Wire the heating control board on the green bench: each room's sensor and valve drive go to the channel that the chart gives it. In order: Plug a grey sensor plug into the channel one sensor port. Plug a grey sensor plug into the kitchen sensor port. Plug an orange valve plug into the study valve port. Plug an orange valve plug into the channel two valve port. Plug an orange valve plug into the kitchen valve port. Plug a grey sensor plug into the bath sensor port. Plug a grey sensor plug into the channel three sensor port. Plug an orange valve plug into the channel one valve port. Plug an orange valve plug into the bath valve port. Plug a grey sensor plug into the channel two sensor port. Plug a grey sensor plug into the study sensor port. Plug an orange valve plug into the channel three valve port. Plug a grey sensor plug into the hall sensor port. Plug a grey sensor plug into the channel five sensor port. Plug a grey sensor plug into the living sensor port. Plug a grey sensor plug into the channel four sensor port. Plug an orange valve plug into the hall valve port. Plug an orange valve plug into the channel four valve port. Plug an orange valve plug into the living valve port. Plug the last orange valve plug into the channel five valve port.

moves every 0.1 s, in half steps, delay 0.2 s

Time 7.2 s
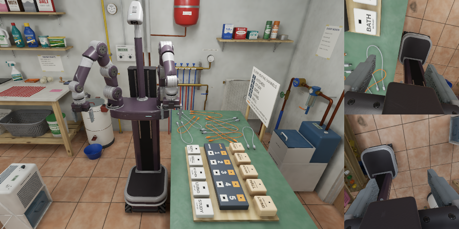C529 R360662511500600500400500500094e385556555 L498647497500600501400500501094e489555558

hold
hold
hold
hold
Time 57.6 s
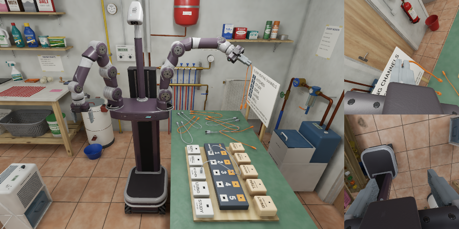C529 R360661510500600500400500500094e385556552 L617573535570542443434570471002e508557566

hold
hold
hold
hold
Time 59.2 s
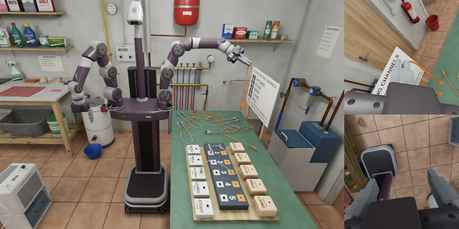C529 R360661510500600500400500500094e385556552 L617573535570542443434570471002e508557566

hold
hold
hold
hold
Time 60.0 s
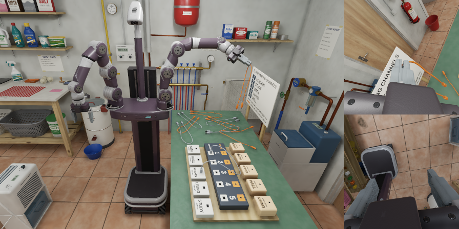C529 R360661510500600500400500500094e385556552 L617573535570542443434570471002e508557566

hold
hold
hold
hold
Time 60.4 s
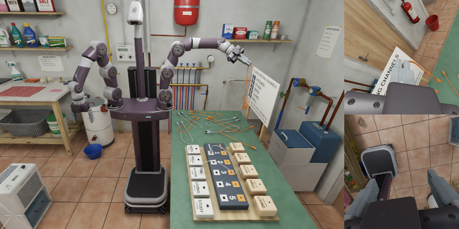C529 R360661510500600500400500500094e385556552 L617573535570542443434570471002e508557566

hold
hold
hold
hold
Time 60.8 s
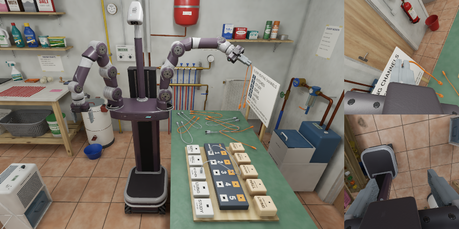C529 R360661510500600500400500500094e385556552 L617573535570542443434570471002e508557566

hold
hold
hold
hold
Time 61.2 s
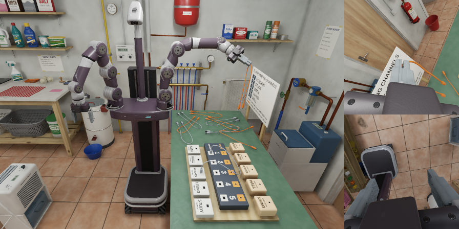C529 R360661510500600500400500500094e385556552 L617573535570542443434570471002e508557566

hold
hold
hold
hold
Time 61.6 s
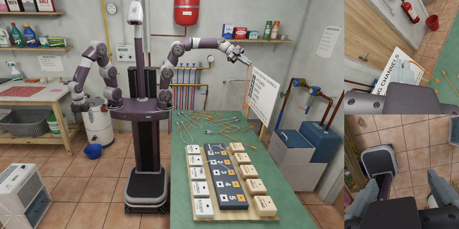C529 R360661510500600500400500500094e385556552 L617573535570542443434570471002e508557566

hold
hold
hold
hold
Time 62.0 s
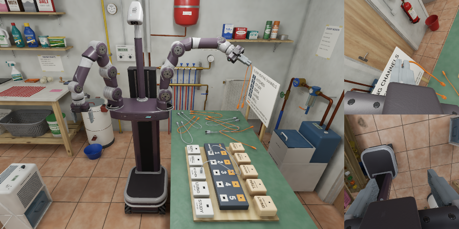C529 R360661510500600500400500500094e385556552 L617573535570542443434570471002e508557566

hold
hold
hold
hold
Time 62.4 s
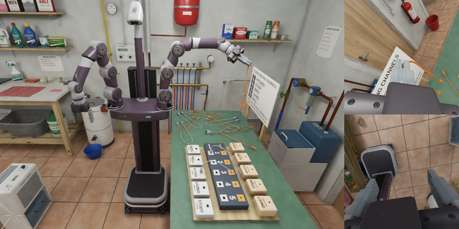C529 R360661510500600500400500500094e385556552 L617573535570542443434570471002e508557566

hold
hold
hold
hold
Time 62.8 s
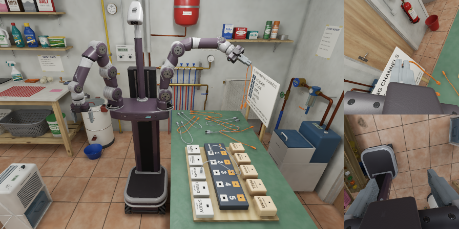C529 R360661510500600500400500500094e385556552 L617573535570542443434570471002e508557566

hold
L486516490493492511500
L472536478485484526500
L460550466480476536500
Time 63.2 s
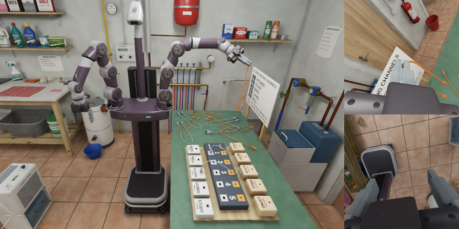C529 R360661510500600500400500500094e385556552 L617573535570542443434569470002e508557566

L455558462480472543500
L451562460479468546500
L452564462480468548500
L452564462483466548500
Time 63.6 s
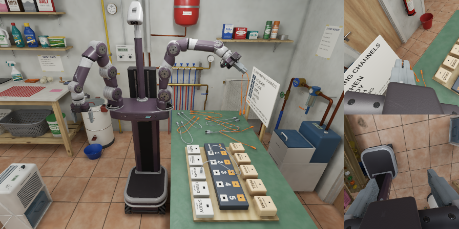C529 R360661510500600500400500500094e385556552 L608585528567554449426544449002e502556564

L453562463483464548500
L453562463485462547500
L452564464487460546500
L453566466491458546500
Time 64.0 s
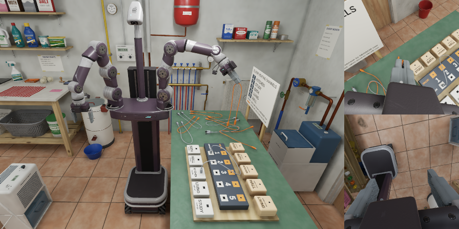C529 R360661510500600500400500500094e385556552 L598599520558570458433512426002e498555562

L455568469493458545500
L458572479494456544500
L463580490498454542500
L472590508505454537500
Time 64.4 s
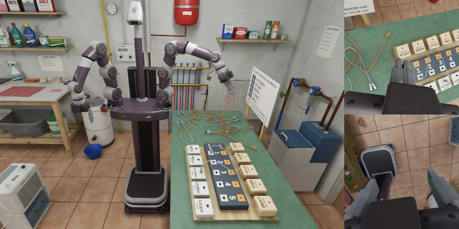C529 R360661510500600500400500500094e385556552 L588613513544585470459489409002e500556559

L479598527509460532500
L486592553509472525500
L493582580511486517500
L496564599511494510500
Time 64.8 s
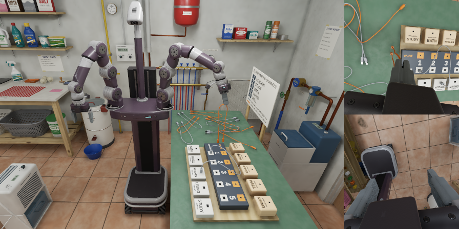C529 R360661510500600500400500500094e385556552 L583633516528595485492487401002e507558555

L498550610510498505500
L498546613509498504500
L498550610510498505500
L498558605511500507500
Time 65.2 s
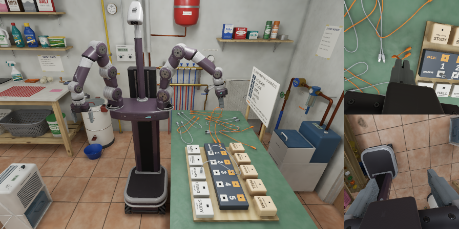C529 R360661510500600500400500500094e385556552 L583646537521597492497492400002e511559557

L500564602510500508500
L500572597508500509500
L496578592506500510500
L496584583505500511500
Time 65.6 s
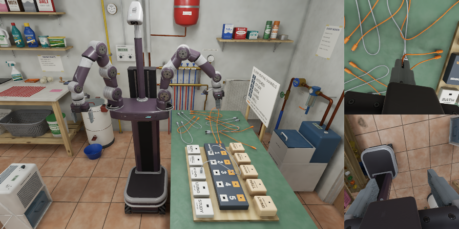C529 R360661510500600500400500500094e385556552 L583658556517599497498497400002e517562562

L497590575503500512500
L498596565503500512500
L496600554502502511500
L497594540502502506500
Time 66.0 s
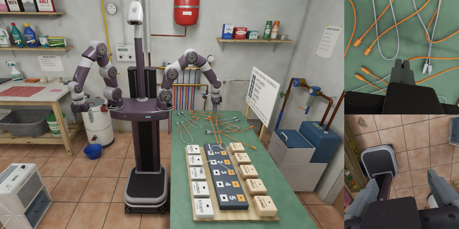C529 R360661510500600500400500500094e385556552 L582678575506600499499499400002e530569569

L498582527500500504500
L499566517
L499552510
L499540506
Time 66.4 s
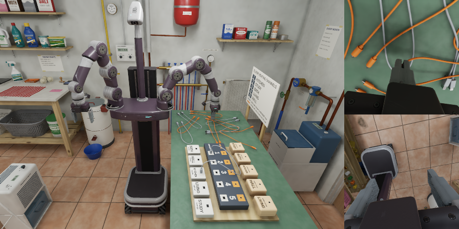C529 R360661510500600500400500500094e385556552 L582698583499600499499499400002e542582575

L500530504502500499525
L499516503
hold
hold
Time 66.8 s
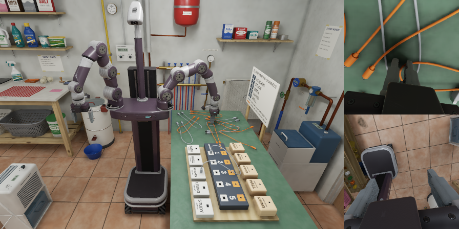C529 R360661510500600500400500500094e385556552 L582706584500600500499500400027e547588577

L499494498
L500480500
L500462500
L498438501
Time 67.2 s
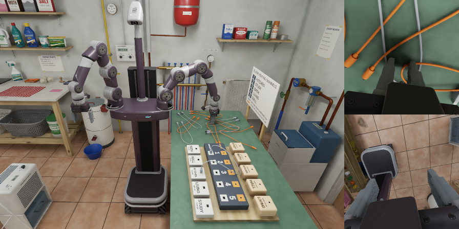C529 R360661510500600500400500500094e385556552 L582705584500600500499500400027e547589577

L497422499
L497416499
L497424499
L497452499
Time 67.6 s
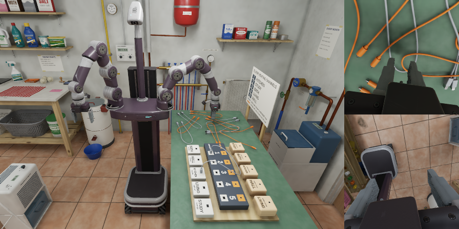C529 R360661510500600500400500500094e385556552 L582692584501600500499500400027e541581576

hold
hold
L500500500
hold
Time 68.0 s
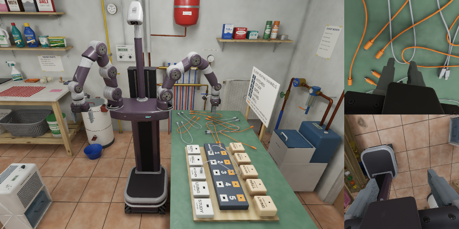C529 R360661510500600500400500500094e385556552 L582684584500600500499500400027e536575575

hold
L498464494500500500494
L498428482
L499406458
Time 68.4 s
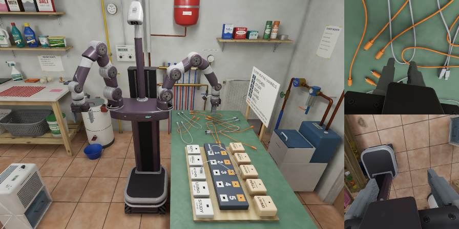C529 R360661510500600500400500500094e385556552 L582684584500600500499500400027e536575575

L498408437497498499500
L497434436491486501500
L499466442483472503500
L502484440476460503500
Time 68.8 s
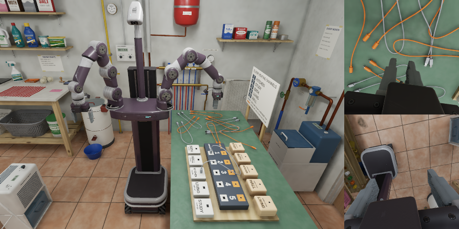C529 R360661510500600500400500500094e385556552 L582666575501600499500499400021e528567570

L501490431473452505500
L500492425471450506500
L499496420469448510500
L501498419468448513500
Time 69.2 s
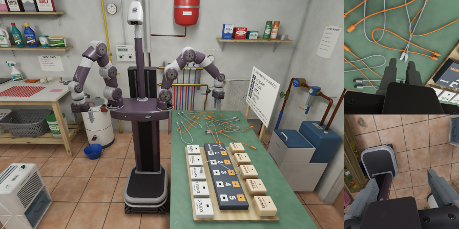C529 R360661510500600500400500500094e385556552 L582662561500599483530484406021e526566568

L499502420469448515500
L499512423468448517500
L499522427468450520500
L501534438468452525500
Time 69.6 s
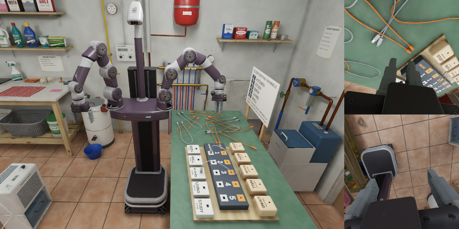C529 R360661510500600500400500500094e385556552 L582663545501593463564472429021e527567566

L500546448468452527500
L501556460468454527500
L499562472469456529500
L500562481470458531500
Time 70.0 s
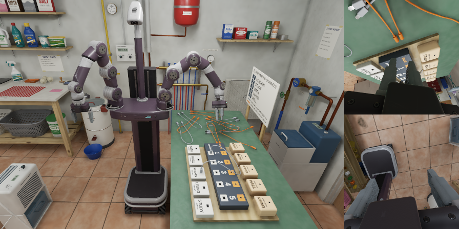C529 R360661510500600500400500500094e385556552 L583671532500583444589474462021e534572565

L499558487473462531500
Re500502500 L498550489475468528500e548550517
L497544492481476522500
L498552494489486512500
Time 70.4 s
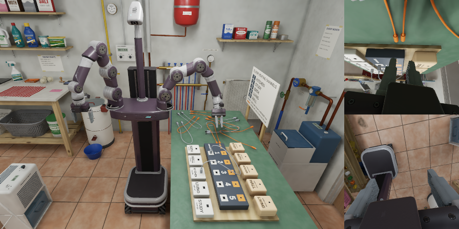C529 R360661510500600500400500500094e385556552 L583683528500572431599489489021e544583568

L498558494496494505500
L500540496
hold
L497500499
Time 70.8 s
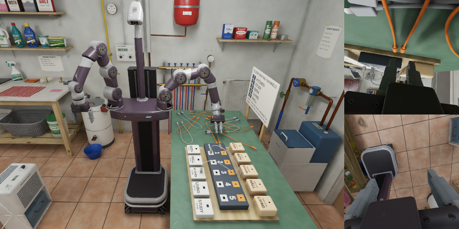C529 R360661510500600500400500500094e385556552 L583695527501565424600500501021e552594569

hold
L498500497500500500495
L500506477
L501514460
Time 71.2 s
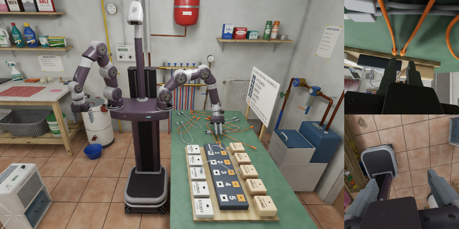C529 R360661510500600500400500500094e385556552 L583696526501565424600500502021e553595569

L500518455
L500520462
L500520474
L499518487
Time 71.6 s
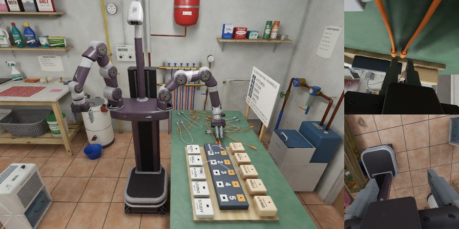C529 R360661510500600500400500500094e385556552 L583699519501566425600500501016e554598565

L498516494
L500512496
L498512494
L498512494502500499484
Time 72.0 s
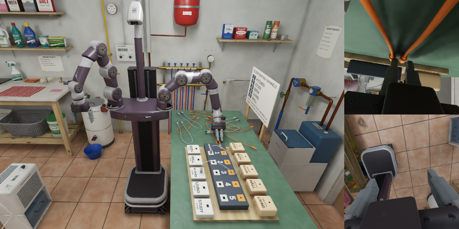C529 R360661510500600500400500500094e385556552 L583702516501565424600500501016e556601562

hold
hold
hold
L500512496
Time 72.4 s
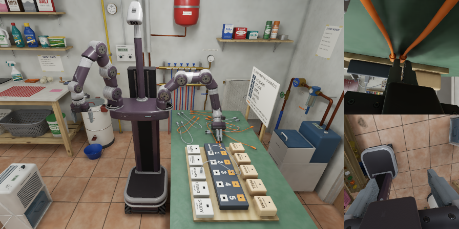C529 R360661510500600500400500500094e385556552 L583702516501565424600499501000e556601562

L501484494
L503452493503502501500
L506434494504506491500
L501442497504510481500
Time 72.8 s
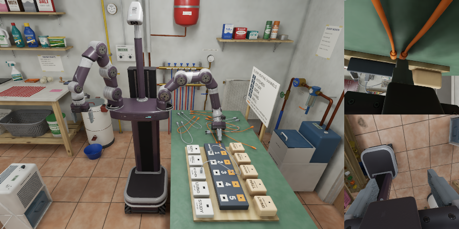C529 R360661510500600500400500500094e385556552 L584700515501565424600500501000e555600561

L501454497507518470500
L503464498509524461500
L505468497512526455500
L506468498512528452500
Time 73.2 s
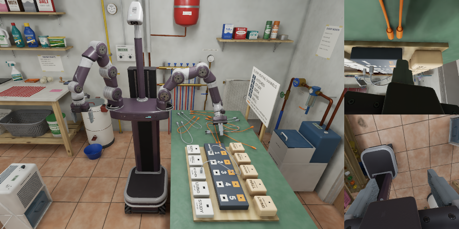C529 R360661510500600500400500500094e385556552 L585688514505568427598483491000e549590560

L505468497515530453500
L507466496517530452500
L507466493518532453500
L511468491521532454500
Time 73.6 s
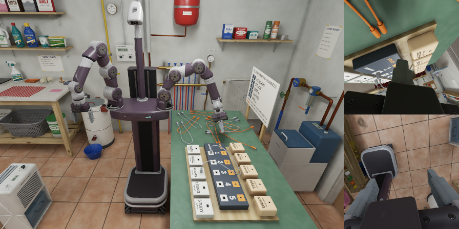C529 R360661510500600500400500500094e385556552 L586682514515571431582453469000e542583559

L512470490521532454500
L513472487522532456500
L516474485523530457500
L517478482526532458500
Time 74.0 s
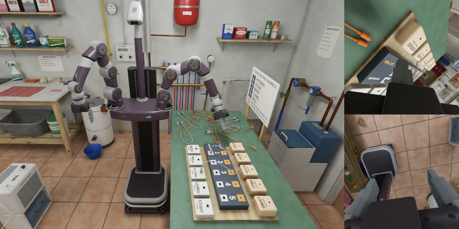C529 R360661510500600500400500500094e385556552 L589676512525574437552435445000e535578557

L518482479526532458500
L519486478527532460500
L521490477529532460500
L523492476530532462500
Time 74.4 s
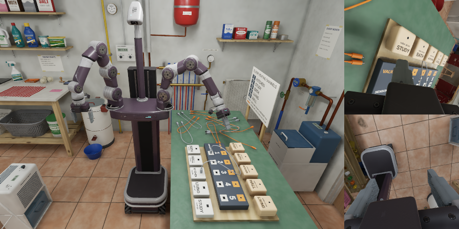C529 R360661510500600500400500500094e385556552 L593672507534575444516436424000e530576553

L523496476530532462500
L521500477533532463500
L519502478534532464500
L521502477534532467500
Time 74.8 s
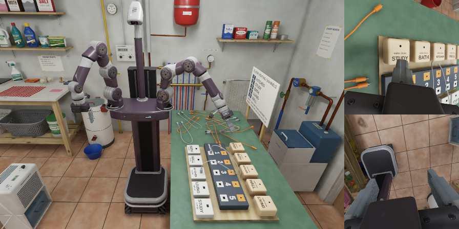C529 R360661510500600500400500500094e385556552 L598671502543576451480456413000e528578550

L521504480532530468500
L517508482530528472500
L516512480525522480500
L517520478519514486500
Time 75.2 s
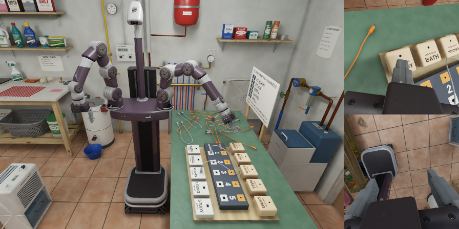C529 R360661510500600500400500500094e385556552 L602673497551576459452485414000e527582545

L518538479511508491500
L514550482
L507534489
L501512497
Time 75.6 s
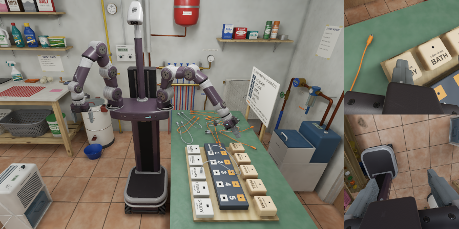C529 R360661510500600500400500500094e385556552 L606679493554576463443501418000e529588541

hold
hold
hold
hold
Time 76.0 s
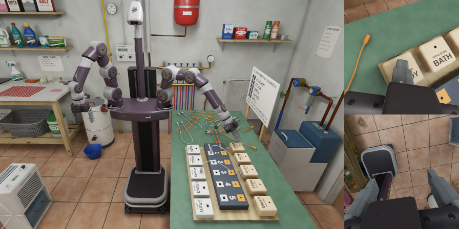C529 R360661510500600500400500500094e385556552 L607682492554575463443500418000e531593540

L501498502
hold
hold
hold
L495456508500500500527
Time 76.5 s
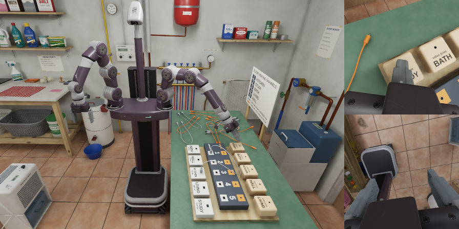C529 R360661510500600500400500500094e385556552 L607682492554575463443500418000e531593540

L495418515502500499500
L497406525507504496500
L502414534512508493500
L511438543523516488500
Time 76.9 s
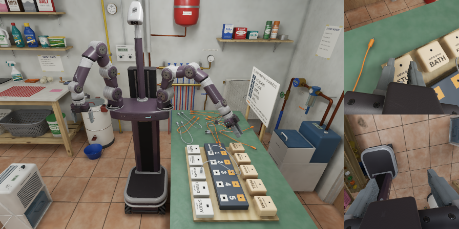C529 R360661510500600500400500500094e385556552 L607674493554575463443501418027e530585541

L522468550536522482500
L530490555543526478500
L535498556545530474491
L535498556547532473500
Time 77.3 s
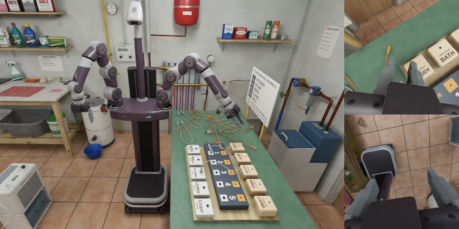C529 R360661510500600500400500500094e385556552 L610661503558576470434523429027e530571543

L533496552547534473500
L533496548545534474500
L532496544545534474500
L531494537545534474500
